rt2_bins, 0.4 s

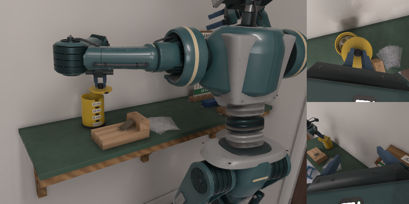R 420 -130 468, 65 64 -40, 76 -54 36, 110. L 421 389 200, 45 -12 -89, -26 -97 0, 22. Base. Camera -652 609 524, 86 -38 -35, -38 -92 5

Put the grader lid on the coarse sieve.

0 128 128 128 128 128 128 0 118 140 122 128 129 111 227 128 128 128
